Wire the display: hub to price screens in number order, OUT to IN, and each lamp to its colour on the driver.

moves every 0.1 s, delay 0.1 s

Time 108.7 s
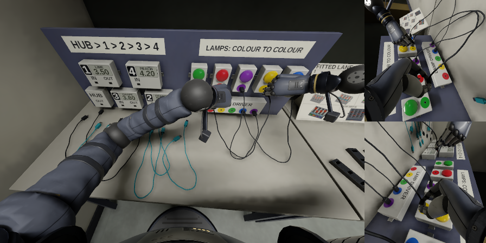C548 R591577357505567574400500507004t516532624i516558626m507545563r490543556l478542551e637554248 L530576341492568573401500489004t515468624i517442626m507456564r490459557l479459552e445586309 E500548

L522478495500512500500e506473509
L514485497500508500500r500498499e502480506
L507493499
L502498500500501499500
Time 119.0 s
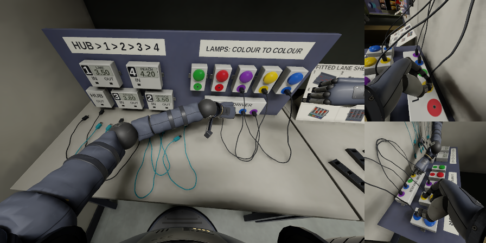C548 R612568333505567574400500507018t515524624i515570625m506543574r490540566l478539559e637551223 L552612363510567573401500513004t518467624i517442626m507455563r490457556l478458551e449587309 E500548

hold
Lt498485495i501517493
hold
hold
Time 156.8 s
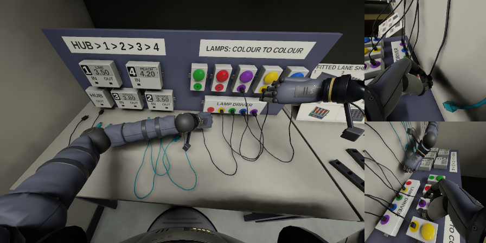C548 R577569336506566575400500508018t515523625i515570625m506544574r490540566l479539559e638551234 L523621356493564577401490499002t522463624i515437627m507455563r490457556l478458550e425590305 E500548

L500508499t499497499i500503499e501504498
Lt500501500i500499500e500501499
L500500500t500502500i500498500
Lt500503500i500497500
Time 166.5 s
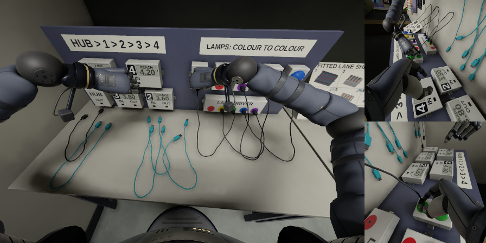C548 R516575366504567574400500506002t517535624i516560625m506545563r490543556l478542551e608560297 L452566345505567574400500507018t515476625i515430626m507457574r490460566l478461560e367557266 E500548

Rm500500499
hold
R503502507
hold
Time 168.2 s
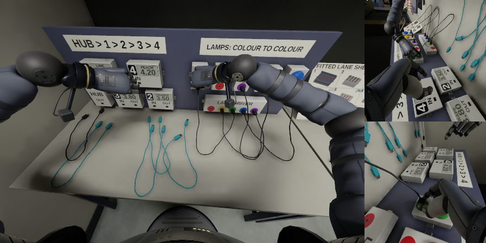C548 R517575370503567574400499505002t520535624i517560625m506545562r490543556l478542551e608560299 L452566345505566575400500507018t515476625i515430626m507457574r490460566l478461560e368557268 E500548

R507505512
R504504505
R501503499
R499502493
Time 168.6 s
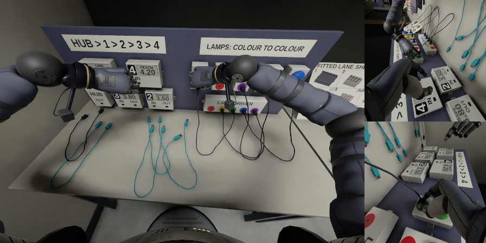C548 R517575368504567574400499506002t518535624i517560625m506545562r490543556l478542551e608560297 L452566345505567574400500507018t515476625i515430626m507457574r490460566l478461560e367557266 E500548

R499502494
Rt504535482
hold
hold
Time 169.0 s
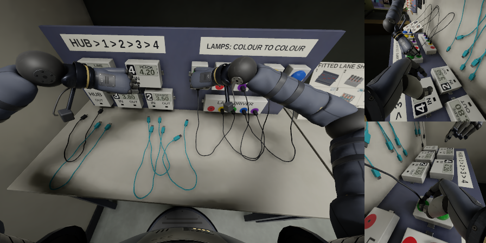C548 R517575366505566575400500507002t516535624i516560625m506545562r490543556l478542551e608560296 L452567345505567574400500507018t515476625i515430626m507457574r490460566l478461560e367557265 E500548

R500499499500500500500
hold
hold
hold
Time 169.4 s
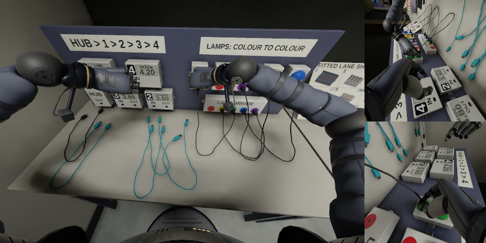C548 R517575367505566575400500507002t516535624i516560625m506545562r490543556l478542551e607560297 L452567345505567574400500507018t515476625i515430626m507457574r490460566l478461560e367557266 E500548

R500500499t506535482i507465481
hold
hold
hold
Rt506534483i507466482
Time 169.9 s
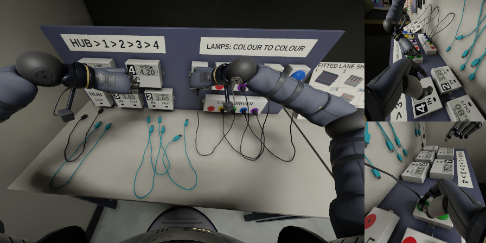C548 R517575367505566575400500507002t516535624i516560625m506545562r490543556l478542551e607560297 L452567345505567574400500507018t515476625i515430626m507457574r490460566l478461560e367557266 E500548

Rt503517494i503483494
Rt500499500i500501500
Rt500498500i500501500
Rt500498500i500502500
Rt500497500i499503500
Rt500495500i500504500m500499503r500498502l500499502
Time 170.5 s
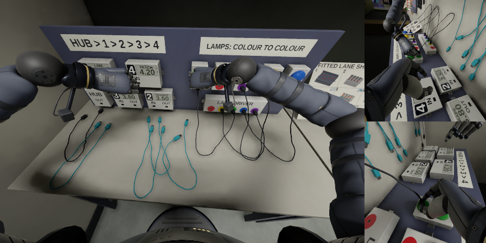C548 R517575367505566575400500507006t516532624i516562626m506545562r490543556l478542551e607560297 L452567345505567574400500507018t515476625i515430626m507457574r490460566l478461560e367557266 E500548

Rm500500504r500499504l500499503
Rt499499500i500500499m500499508r500498507l501498506
R500495495t499495500i499504500m500499504 L495503500
R499489488i500504500m500500502r500500504l500500503 L488508500
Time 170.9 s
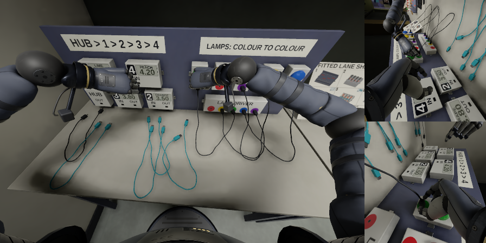C548 R517575367505566575400500507012t516528624i515566625m506544567r490541560l478540554e607560297 L452566345505567574400500507018t515476625i515430626m507457574r490460566l478461560e367557266 E500548

R501483476m500500502r500500502l500500502 L478514500
R504481465i500501500m500501503r500500502 L469519500500501500500
R508483458499500499500m500500502l501499502 L463524499500502500500
R510488456m500500502r500500502 L459526500500503500500
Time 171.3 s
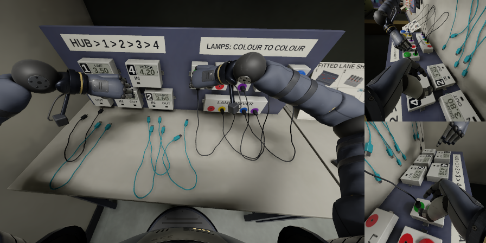C548 R517569357505566575400500507018t515524624i515570625m506544571r490541564l478540558e610557294 L443572345506567574400500507018t515476625i515430626m507457574r490460566l478461560e364557258 E500548

R510493462m500500502r500499501 L458527500500503500500
R508496472 L457528501500503500500
R505499484m500500502 L457528501500503501500
R502500494 L457528501500503501500
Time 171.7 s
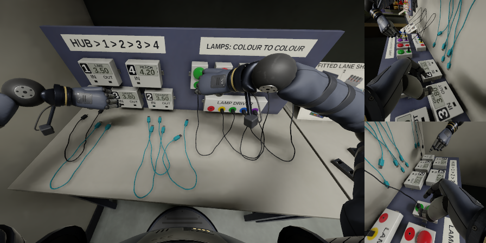C548 R521565341505567574400500507018t515524624i515570625m506544573r490540566l479539559e617555289 L425584345509567574401501512018t515476625i515430626m507457574r490460566l478461560e361556245 E500548

L457528501500503500500
L457528501500504500500
L457528501
L458529501500503501500
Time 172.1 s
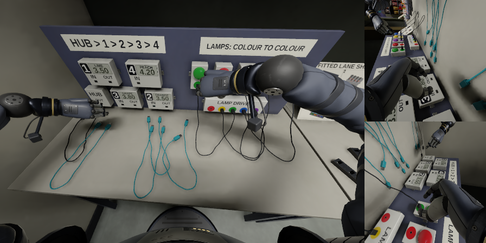C548 R522565339505567574400500507018t515524624i515570625m507544574r490540566l479539559e617555288 L406596345513567573401501516018t515476625i515430626m507457574r490460566l478461560e361555240 E500548

L461529501500503501500
L465529502500502500500
L474526502500501500500
L485522503
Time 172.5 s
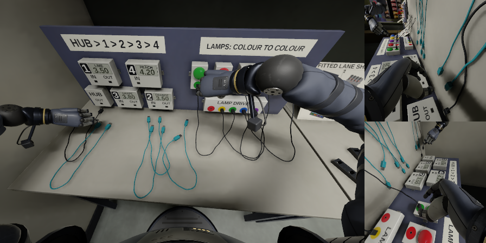C548 R522565339505567574400500507018t515524624i515570625m507544574r490540566l479539559e617555288 L389608346515567573402500520018t515476625i515430626m507457574r490460566l478461560e361558242 E500548

L493514502
hold
L500500500
hold
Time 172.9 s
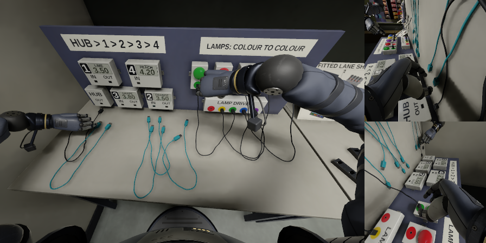C548 R522565339505567574400500507018t515524624i515570625m507544574r490540566l479539559e617555288 L385615346516567573402500521018t515476625i515430626m507457574r490460566l478461560e361560244 E500548

hold
hold
L501504503
L502508505500499501500
L502512506
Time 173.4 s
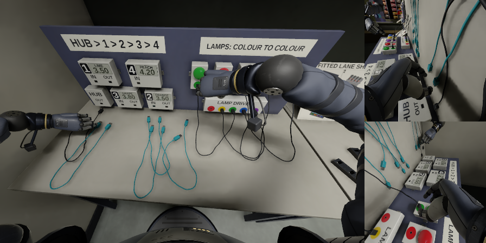C548 R522565339505567574400500507018t515524624i515570625m507544574r490540566l479539559e617555288 L385616347515567573402500520018t515476625i515430626m507457574r490460566l478461560e361561245 E500548

L502514506500499500500t500495500i500506500
L501514504
L501512501t500495500i500507500e501501503
L501506500t500495500i501507500e500497503
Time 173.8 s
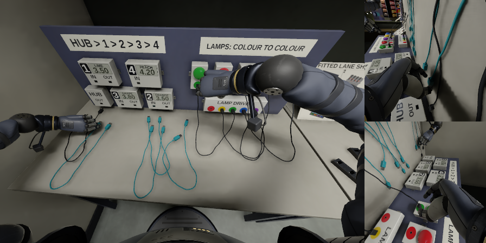C548 R522565339505567574400500507018t515524624i515570625m507544574r490540566l479539559e617555288 L386621349514567573402500519012t515473625i515434626m507457574r490460566l478461560e362563247 E500548

L500501500t500496500i501507500e500499501
Lt500495500i501507500
Lt500497499i500505499
Lt501490497i502510496m500500498r500500498l501499498
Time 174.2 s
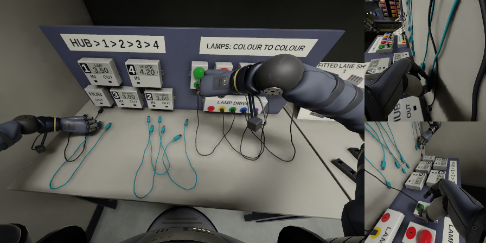C548 R522565339505567574400500507018t515524624i515570625m507544574r490540566l479539559e617555288 L386623349514567573402500519006t515469625i516440627m507457574r490460566l478461560e362563248 E500548

Lt502484494i503516493m500500497r500500497
L500499500t502482494i503517493m500500497l501499497
L500494500t501482494i502517493m500500497r500500497
L499488500500499500500m500500497r500500497l500500498
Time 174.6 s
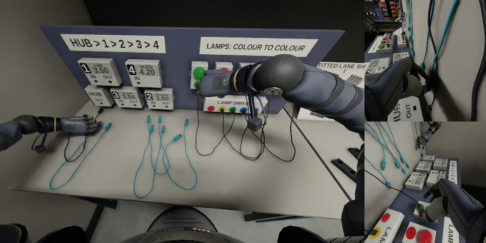C548 R522565339505567574400500507018t515524624i515570625m507544574r490540566l479539559e617555288 L386623349514567573402500519004t515468624i516442625m507456572r490460563l479460558e362563248 E500548

L498481500500496500500t502482494m500500497r500500497l500500498
L494478499500492500500m500500497r500500497l500500498
L484480498500488500500
L475485498500486500500i503517494m500500497r500499497l500499498
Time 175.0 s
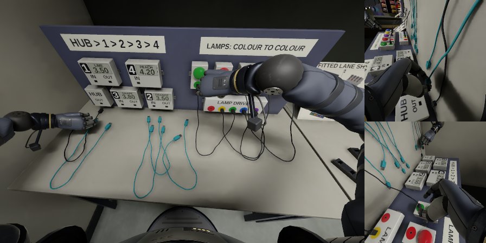C548 R522565339505567574400501507018t515524624i515570625m507544574r490540566l479539559e617555288 L384616349509567574401500513004t515468624i516442625m507456568r490460560l479460555e361560244 E500548

L471497498500486500500
L471509499501486500500m500500497l500499498
L479518499500487500500
L489521499500490500500m500499498r499499499l500499498
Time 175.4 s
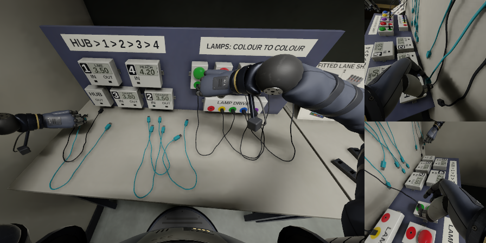C548 R522565339505567574400500507018t515524624i515570625m507544574r490540566l479539559e617555288 L372614349494567574400500492004t515468624i516442626m507456565r491459557l479459553e361556239 E500548

L497519499500494500500
L500515500t501487496i502513495
L500509500t501495499i501505499r501500500l500500501
L500503500t500501500i500499500m500501501r501501501l500501501
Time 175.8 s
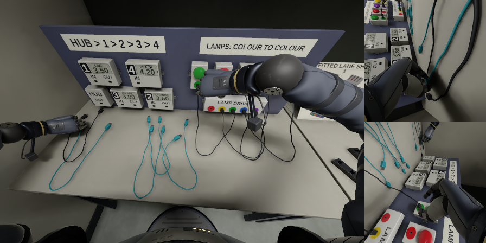C548 R522565339505567574400500507018t515524624i515570625m507544574r490540566l479539559e617555288 L369622348487567573402500482004t515468624i516441626m507455563r490458556l478458551e361557239 E500548

Lt500502500i500498500
Lt500503500i500497500
Lt500504500i499496500
Lt500508500i499491500m500501504r500501502l500500502
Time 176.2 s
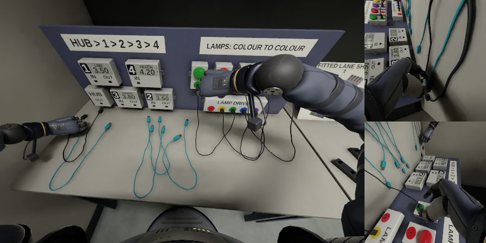C548 R522565339505567574400500507018t515524624i515570625m507544574r490540566l479539559e617555288 L369623348487567573402500482008t515470624i516439626m507456564r491459557l478459552e361557240 E500548

Lt500505500m500500504r499501506l500501503
hold
Lm499500502l501502504
Lm499500502r500500502
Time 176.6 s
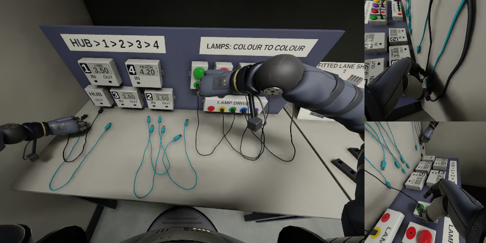C548 R522565339505567574400501507018t515524624i515570625m507544574r490540566l479539559e617555288 L369623348487567573402500482018t515476624i515430626m507456568r490461562l478460555e361557240 E500548

Lm500500502r500500502l501501503
L500498499m500500502
L500491498m500500502r500499502l500500502
L501484497i500501499m500500502
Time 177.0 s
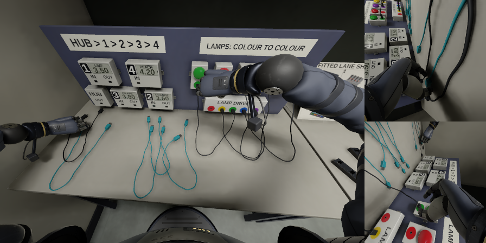C548 R522565339505567574400501507018t515524624i515570625m507544574r490540566l479539559e617555288 L369622348487567573402500482018t515477624i515430626m506457570r490460565l479461558e361557239 E500548

L502482494m500500502
L502483492m500500502
L501489494m500500502
hold
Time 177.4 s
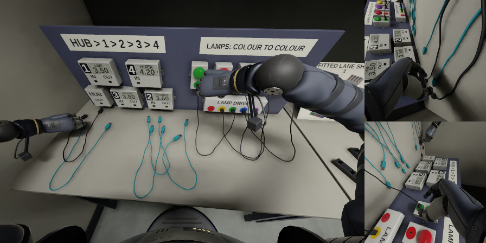C548 R522565339505567574400500507018t515524624i515570625m507544574r490540566l479539559e617555288 L370615346487567573402500482018t515477624i515430625m506457573r490460566l478461559e360554236 E500548

hold
hold
L503499509500502500500
L506497519500504500500
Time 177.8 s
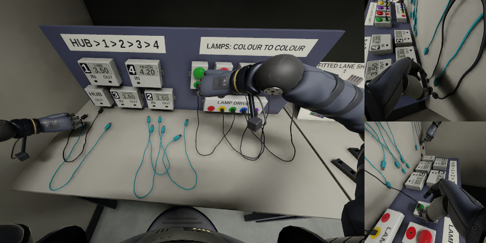C548 R522565339505567574400501507018t515524624i515570625m507544574r490540566l479539559e617555288 L370614345487567573402500482018t515477624i515430625m507457574r490460566l478461559e360553235 E500548

L509495531500509500500
L511494540500514500500
L511497545500516500500e514525557
R500500500 L511501544500515501500e520521560
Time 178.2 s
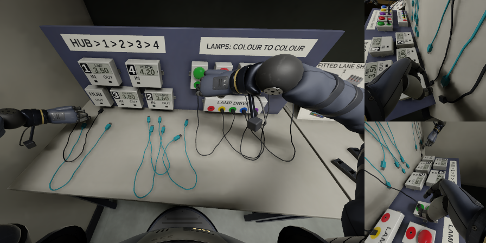C548 R522565339505567574400501507018t515524624i515570625m507544574r490540566l479539559e617555288 L374613358497567574400500496018t515477624i515430625m507457574r490460566l478461559e362562248 E500548

L509504535500510501500e520515548
L505509522500505500500
L501506510
hold
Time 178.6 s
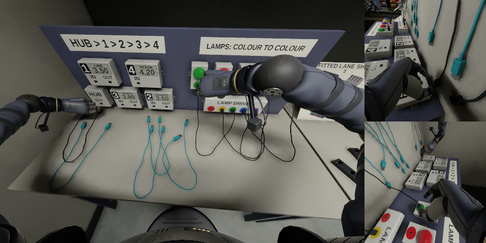C548 R522566339505567574400500507018t515524624i515570625m507544574r490540566l479539559e617555288 L378615372509567574401500512018t515477624i515430625m507457574r490460566l478461559e370569268 E500548

hold
hold
L500504503
L500508506
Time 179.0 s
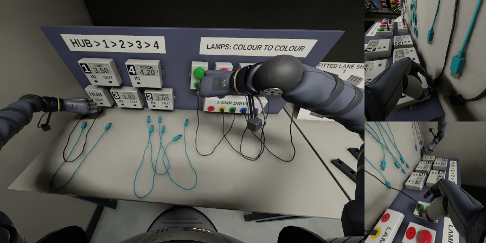C548 R522565339505567574400500507018t515524624i515570625m507544574r490540566l479539559e617555288 L378615373509567574401500512018t515477624i515430625m507457574r490460566l478461559e371569269 E500548

L500512507500499500500
L500514506t500496500i500503500
L500513504t500495500i500504500
L500511502t500495500
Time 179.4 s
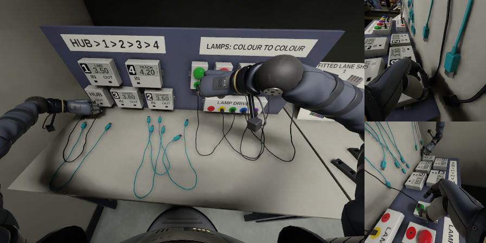C548 R522565339505567574400500507018t515524624i515570625m507544574r490540566l479539559e617555288 L378620376508567574401500511017t515476624i515431625m507457574r490460566l478461559e373572273 E500548

Lt500495500i500504500
L500502500t500496500i500504500
Lt500496500i500504500
Lt500496500i500504500
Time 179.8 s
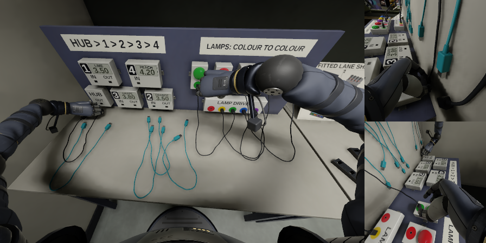C548 R522565339505567574400501507018t515524624i515570625m507544574r490540566l479539559e617555288 L378623376508567574401500511008t515469624i515436625m507457574r490460566l478461559e374573274 E500548

Lt500496500i500504500
Lt500499500i500501500
L500500499t501494498i501506498r500500499l501499499
L500498494t501488496i502512496m500500497r500500497l501499498
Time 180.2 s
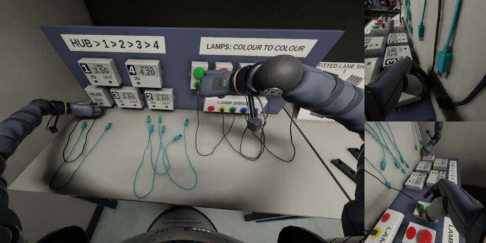C548 R522565339505567574400500507018t515524624i515570625m507544574r490540566l479539559e617555288 L378623376508567574401500511005t515467625i515438626m507457574r490460566l478461559e374573274 E500548

L500495488t502483494i503516494l501500497
L499491480m500500497r500500497l501500497
L500487475i502516494m500500497r500500497
L503481471m500500497r500500497l500500498
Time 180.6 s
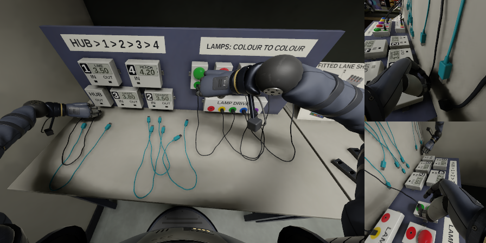C548 R522566339505567574400500507018t515524624i515570625m507544574r490540566l479539559e617555288 L377621370508567574401499511002t515465624i516439625m507457571r490460563l479461556e370572268 E500548

L508474471m500500497r500500497l500500498
L515465475
L521459480m500500497r500499497l500499498
L525457484500500500500
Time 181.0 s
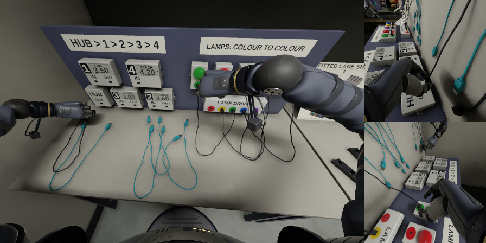C548 R522565339505567574400501507018t515524624i515570625m507544574r490540566l479539559e617555288 L382608359508567574401499511002t515465624i516440625m507456567r490460560l479461554e364564253 E500548

L527459487
L532463488m500499497r500499498l500499498
L538469487500500499500
L544478488500499499500
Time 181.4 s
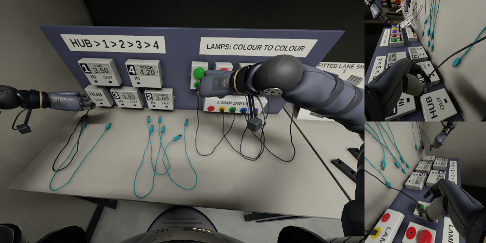C548 R522565339505567574400501507018t515524624i515570625m507544574r490540566l479539559e617555288 L395591353507567574401499510003t515465624i516440625m507456564r490459557l478459552e361558245 E500548

L549488489m500499499r499499499l500499500
L550498490
L550506490
L548516492e501503511
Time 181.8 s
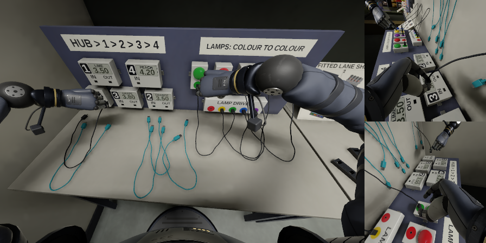C548 R522565339505567574400501507018t515524624i515570625m507544574r490540566l479539559e617555288 L416587348506567574400499509003t515465624i516440625m507455563r490458556l478458551e361556244 E500548

L544525494500500500500
L534534497
L524543500
L514544503
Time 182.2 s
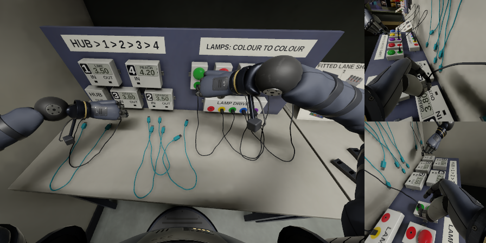C548 R522566339505567574400500507018t515524624i515570625m507544574r490540566l479539559e617555288 L433600346506567574400499509003t515465624i516440625m507455563r490458556l478458551e362559249 E500548

L508542503500499500500
L505537503
L503531503
L502523503
